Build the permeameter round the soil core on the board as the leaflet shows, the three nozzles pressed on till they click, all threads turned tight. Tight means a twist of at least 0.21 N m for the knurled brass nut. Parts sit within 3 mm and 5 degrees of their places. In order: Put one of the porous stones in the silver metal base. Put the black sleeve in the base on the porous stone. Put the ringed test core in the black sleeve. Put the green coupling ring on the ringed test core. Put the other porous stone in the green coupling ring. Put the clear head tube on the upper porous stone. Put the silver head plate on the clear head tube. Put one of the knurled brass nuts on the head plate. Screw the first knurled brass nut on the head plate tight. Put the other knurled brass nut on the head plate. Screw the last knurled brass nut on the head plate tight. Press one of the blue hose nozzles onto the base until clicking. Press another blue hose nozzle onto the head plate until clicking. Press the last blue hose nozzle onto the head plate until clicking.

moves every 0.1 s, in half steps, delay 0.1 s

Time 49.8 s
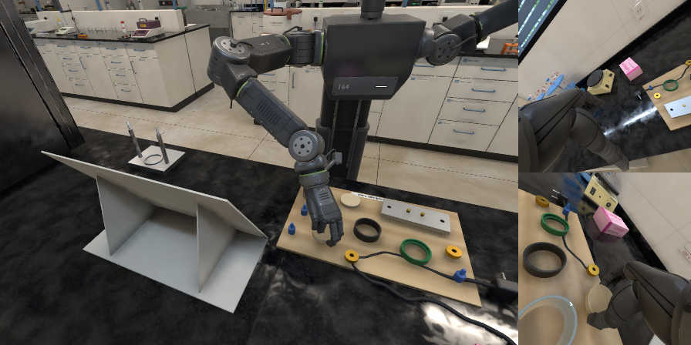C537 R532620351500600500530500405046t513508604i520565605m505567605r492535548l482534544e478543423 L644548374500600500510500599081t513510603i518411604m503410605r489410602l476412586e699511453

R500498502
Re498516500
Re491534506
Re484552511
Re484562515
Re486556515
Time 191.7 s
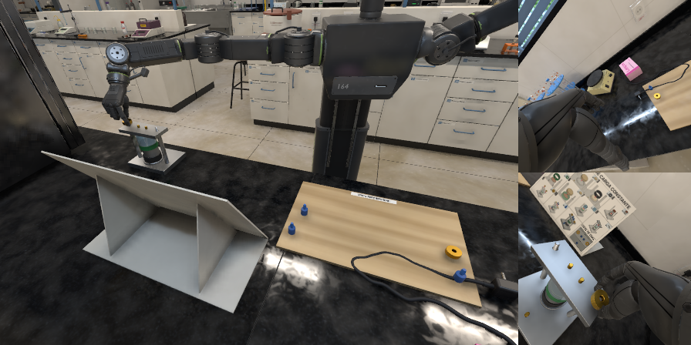C537 R386592449501600499487499401009t501522605i524551606m505538558r491534552l482534547e454549499 L644548374500600500510500599081t513510603i518411604m503410605r489410602l476412586e699512452

Rt511508498
Rt511509498i494491497
Rt510510497i495490496
Ri496490497
Rt503501500i497500500
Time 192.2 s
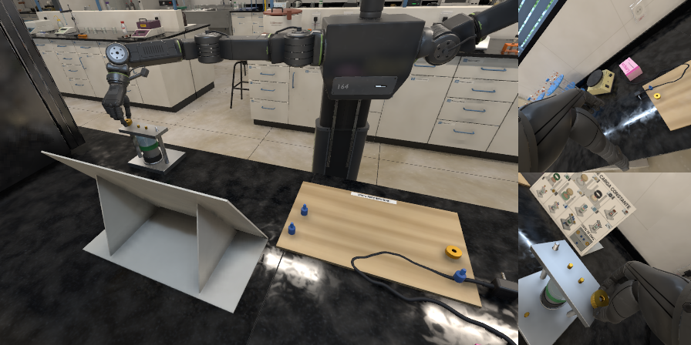C537 R386592449501600499487499401015t509518605i516554606m505538558r491534552l482534547e454549499 L644548374500600500510500599081t513510603i518411604m503410605r489410602l476412586e699512452

Rt502498500i499503500
Rt501496500i500504500
Rt499497499i502503499
Rt493499500i507501500
Rt488503500i512497500
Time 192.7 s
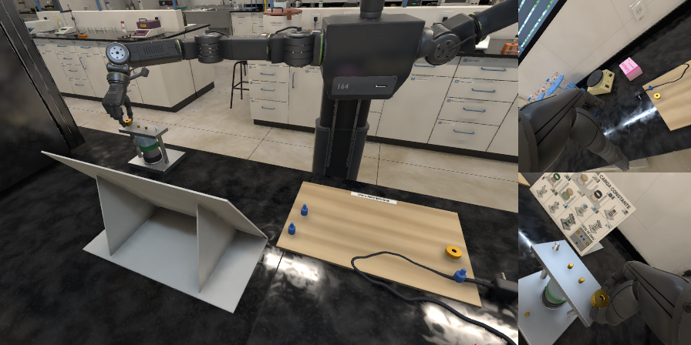C537 R386592449501600499487499401021t513515605i513558606m506538558r491534552l482534547e454549499 L644548374500600500510500599081t513510603i518411604m503410605r489410602l476412586e699512452

Rt486506500i513494500
Rt492507500i508493499
Rt499509500i500492499
Rt506511500i495490498
Rt508511499i494489497
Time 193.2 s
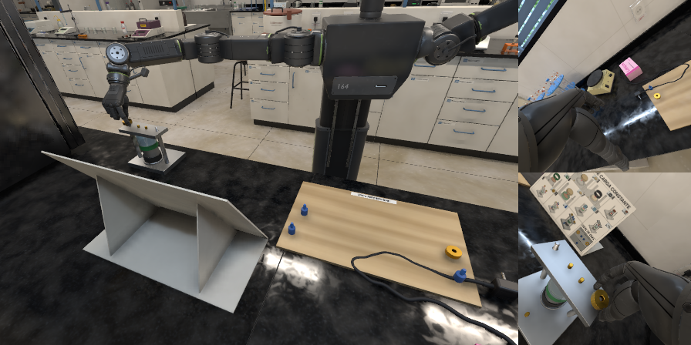C537 R386592449501600499487499401011t498521605i527551605m505538558r491534552l482534547e454549499 L644548374500600500510500599081t513510603i518411604m503410605r489410602l476412586e699512452

Rt509508500i495491498
Rt509507499i494492497
Rt509507499
Rt510507499i493492497
Rt511508498
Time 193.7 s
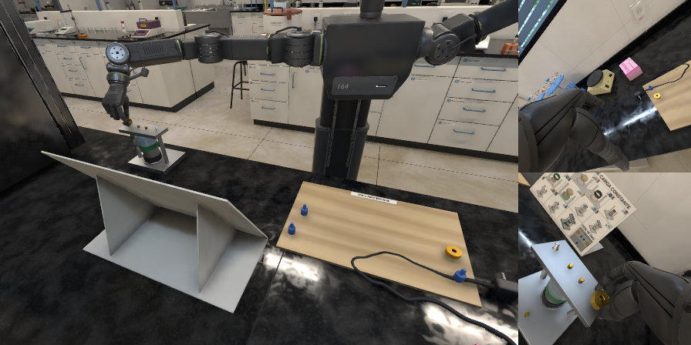C537 R386592449501600499487499401011t502521605i523552606m505538558r491534552l482534547e454549499 L644548374500600500510500599081t513510603i518411604m503410605r489410602l476412586e699512452

Rt511509498i494492497
Rt511510498i495491497
Ri495490497
Rt508512498
Rt503500499i497501499
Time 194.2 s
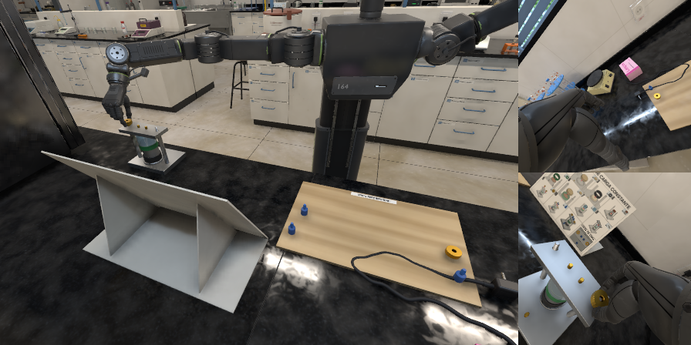C537 R386592449501600499487499401016t510518605i514555606m505538558r491534552l482534547e454549499 L644548374500600500510500599081t513510603i518411604m503410605r489410602l476412586e699512452

Rt502497499i499504499
Rt500496499i500504499
Rt496498500i505502500
R502498502t490501500i511499500
Rt486505500i513495500
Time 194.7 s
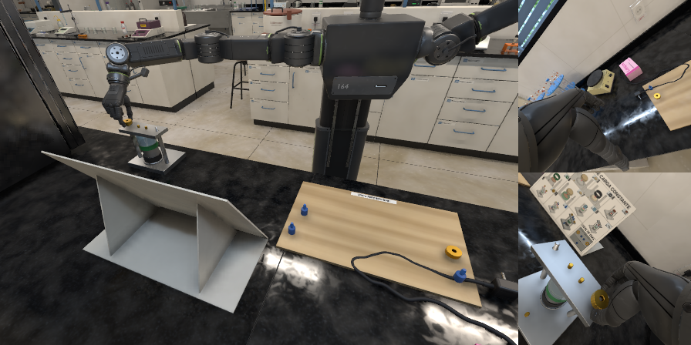C537 R386592449501600499487499401022t510514604i515559605m506538558r491534552l482534547e454549499 L644548374500600500510500599081t513510603i518411604m503410605r489410602l476412586e699512452

Rt489507500i510493500
Rt496508500i503492499
Rt504510500i497490499
Rt508512499i494489497
Rt509508500
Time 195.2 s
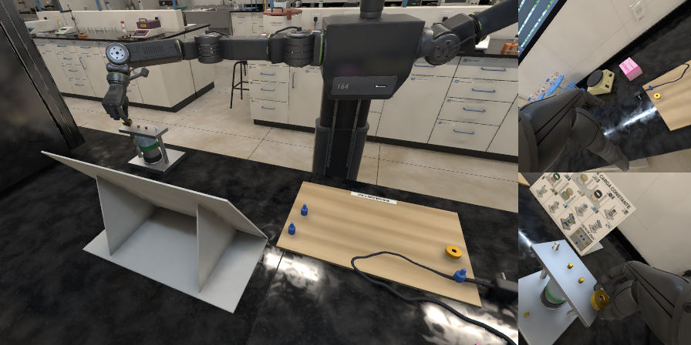C537 R386592449501600499487499401008t499523605i526550605m505538558r491534552l482534547e454549499 L644548374500600500510500599081t513510603i518411604m503410605r489410602l476412586e699512452

Rt509507500
Ri494492497
Rt510507499
Rt511507499i493492497
Rt511508498i493492497
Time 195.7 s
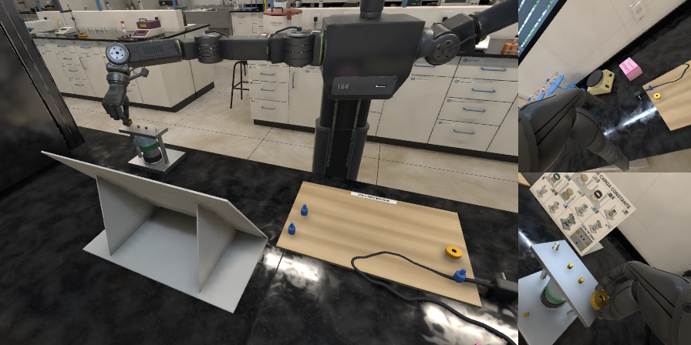C537 R386592449501600499487499401011t502521605i523552606m505538558r491534552l482534547e454549499 L644548374500600500510500599081t513510603i518411604m503410605r489410602l476412586e699512452

Rt511509498
Rt510510498i495491497
Rt509511498
Rt504500500i497500500
Rt502497499i498503499
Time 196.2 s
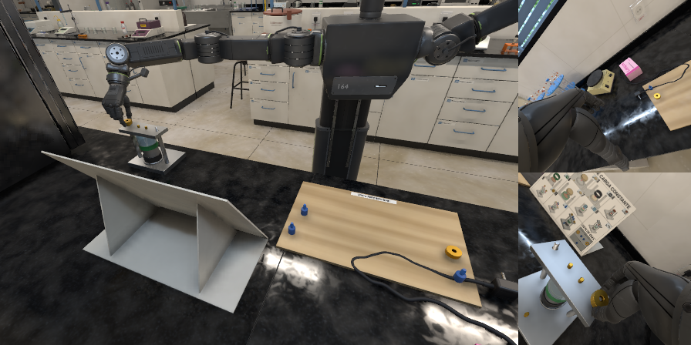C537 R386592449501600499487499401016t511518605i514555606m506538558r491534552l482534547e454549499 L644548374500600500510500599081t513510603i518411604m503410605r489410602l476412586e699512452

Rt501496499i499504499
Rt498498500i503503500
Rt492500500i509501500
Rt487504500i513497500
Rt487506500i512494500
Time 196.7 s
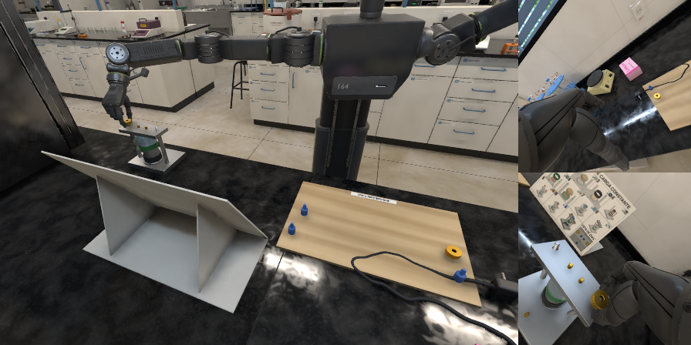C537 R386592449501600499487499401021t507515605i519558606m505538558r491534552l482534547e454549499 L644548374500600500510500599081t513510603i518411604m503410605r489410602l476412586e699512452

Rt493507500i506493500
Rt501509500i499491499
Rt507512499i494489497
Rt508511499i494489497
Rt509507500i495491498
Ri494492497
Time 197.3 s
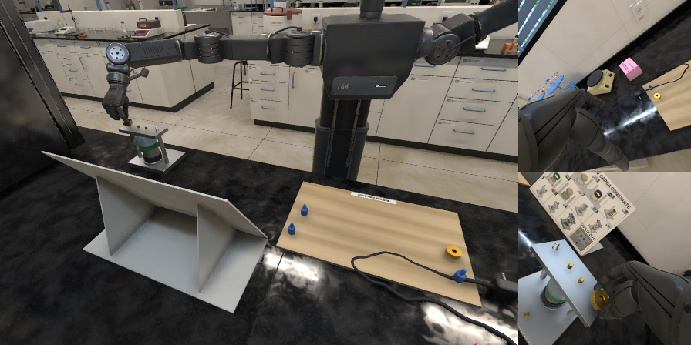C537 R386592449501600499487499401008t500523605i526551605m505538558r491534552l482534547e454549499 L644548374500600500510500599081t513510603i518411604m503410605r489410602l476412586e699512452

Rt510507499
Rt510507498i493492496
Rt511508498i494492497
Rt511509498i494491497
Rt510510498i495491497
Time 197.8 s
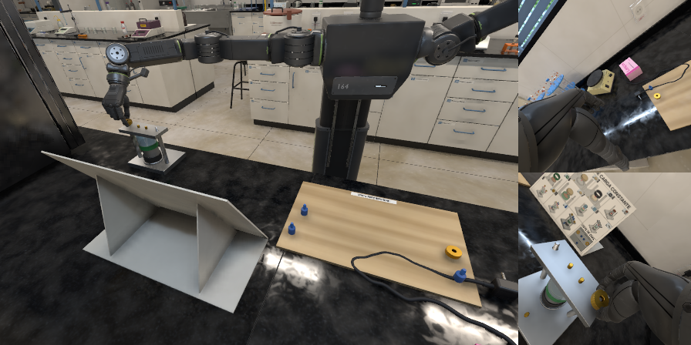C537 R386592449501600499487499401014t504519605i520553606m505538558r491534552l482534547e454549499 L644548374500600500510500599081t513510603i518411604m503410605r489410602l476412586e699512452

Rt509511498i496490497
Rt508512498
Rt503499500i498502500
Rt502496500i500504500
Rt500496500i502504500
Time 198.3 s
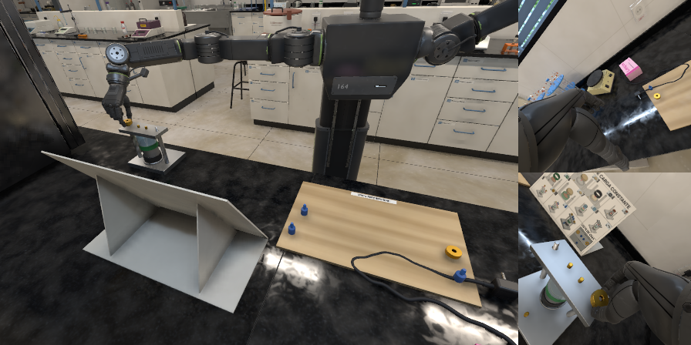C537 R386592449501600499487499401017t512518605i513556606m506538558r491534552l482534547e454549499 L644548374500600500510500599081t513510603i518411604m503410605r489410602l476412586e699512452

Rt495499500i506501500
Rt489502500i511498500
Rt486506500i512495500
Rt490507499i509494499
Rt498509499i502492499
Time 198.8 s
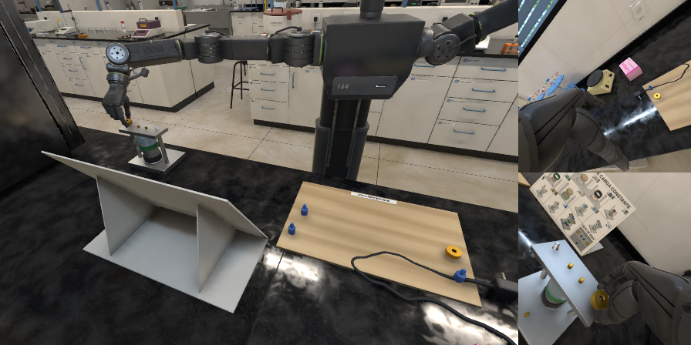C537 R386592449501600499487499401018t502516605i524557606m505538558r491534552l482534547e454549499 L644548374500600500510500599081t513510603i518411604m503410605r489410602l476412586e699512452

Rt505511499i496490498
Rt508511499i494489497
Rt509507500i495491498
Rt509506500i495492498
Rt510506499i494492497
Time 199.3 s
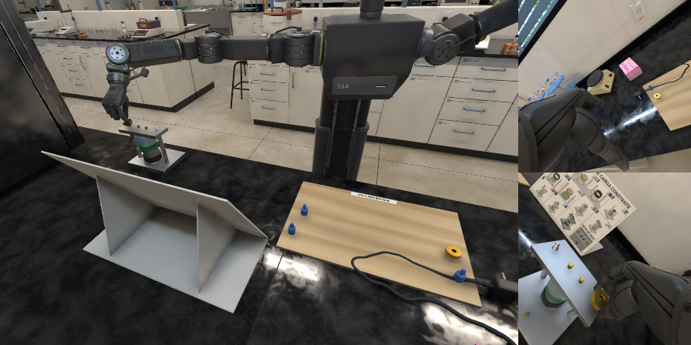C537 R386592449501600499487499401008t500524605i525550606m505538558r491534552l482534547e454549499 L644548374500600500510500599081t513510603i518411604m503410605r489410602l476412586e699512452

Rt510507499i493492497
Rt511507498
R503498504t511508498i494492496
Rt511510498i495491496
Ri495491497
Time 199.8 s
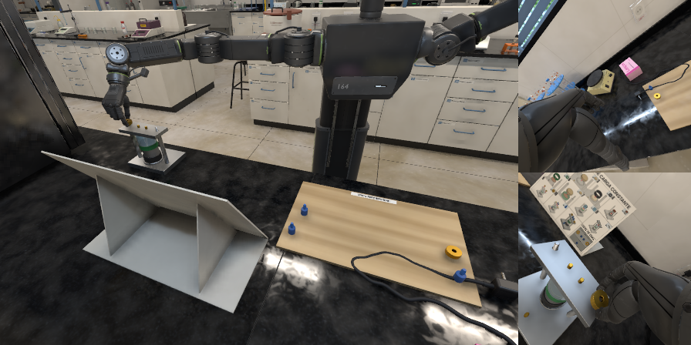C537 R386592449501600499487499401014t505519605i519553606m505538558r491534552l482534547e454549499 L644548374500600500510500599081t513510603i518411604m503410605r489410602l476412586e699512452

Rt508511498
Rt503499500i497501500
Rt502496500i499503500
Rt501496500i500504500
Rt497498500i504502500
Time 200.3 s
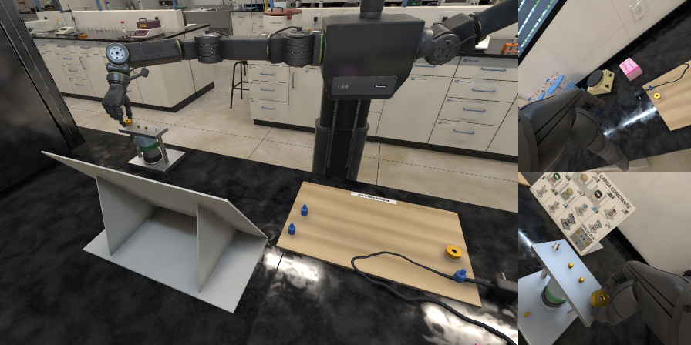C537 R386592449501600499487499401018t512517605i513557606m506538558r491534552l482534547e454549499 L644548374500600500510500599081t513510603i518411604m503410605r489410602l476412586e699512452

Rt491500500i509499500
Rt487504500i513496500
Rt487506500i511494500
Rt495508500i505493499
R502498502t503510499i498491498
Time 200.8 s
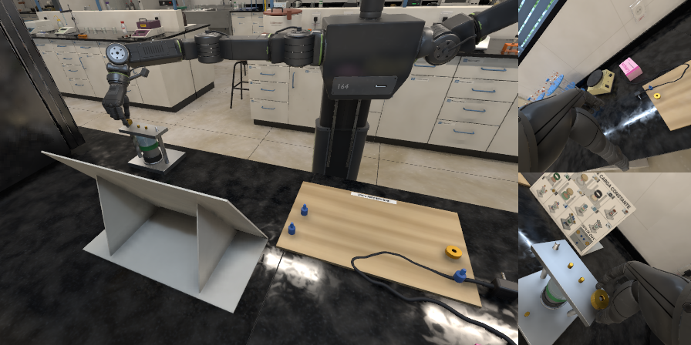C537 R386592449501600499487499401017t499517605i526555606m505538558r491534552l482534547e455549499 L644548374500600500510500599081t513510603i518411604m503410605r489410602l476412586e699512452

Rt508512499i494489497
Rt509508500i494490498
Rt509507500
Rt509507499i494491497
Rt509507499
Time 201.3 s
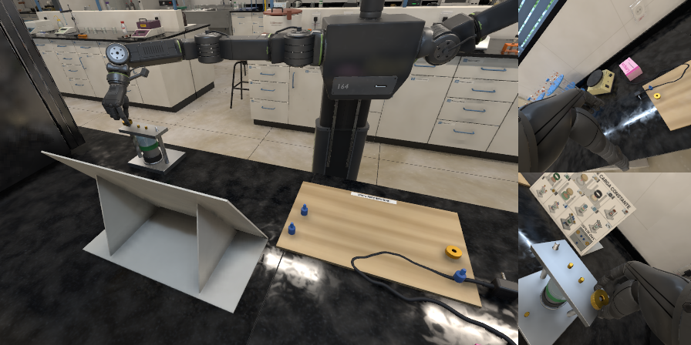C537 R386592449501600499487499401009t501523605i525551606m505538558r491534552l482534547e454549499 L644548374500600500510500599081t513510603i518411604m503410605r489410602l476412586e699512452

Rt510507498i493492496
Rt511508498i493492496
Rt511509498i493491497
Rt510511498i495490497
Rt509511498i497489497
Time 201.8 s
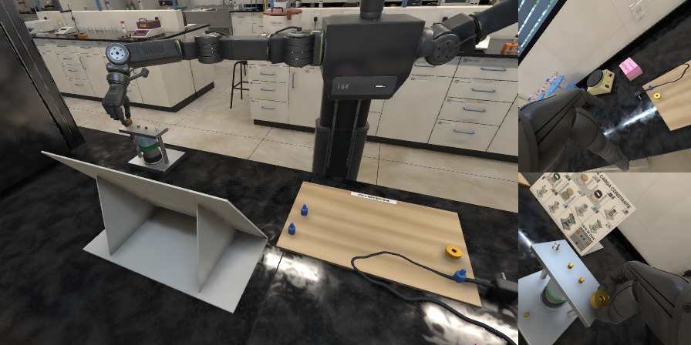C537 R386592449501600499487499401015t507519605i517554606m505538558r491534552l482534547e454549499 L644548374500600500510500599081t513510603i518411604m503410605r489410602l476412586e699512452

Rt504500500i497499500
Rt503498500i499502500
Rt501496499i499504499
Rt499497499i502503499
Rt493499500i507500500
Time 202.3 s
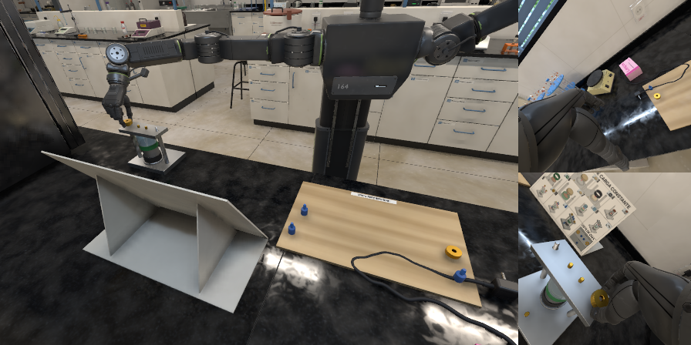C537 R386592449501600499487499401019t512516605i513558606m506538558r491534552l482534547e454549499 L644548374500600500510500599081t513510603i518411604m503410605r489410602l476412586e699512452

Rt488503500i512497500
Rt487506500i513494500
Rt492507500i508493499
Rt499509500i501492499
Rt506511500i495490498
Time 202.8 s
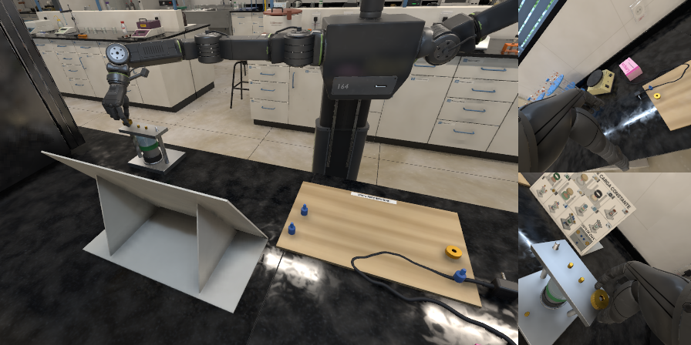C537 R386592449501600499487499401014t498519605i527554605m505538558r491534552l482534547e454549499 L644548374500600500510500599081t513510603i518411604m503410605r489410602l476412586e699512452

Rt508511499i494489497
Rt509507500i495491498
Ri495492498
Rt509506499i493492497
Rt510507499
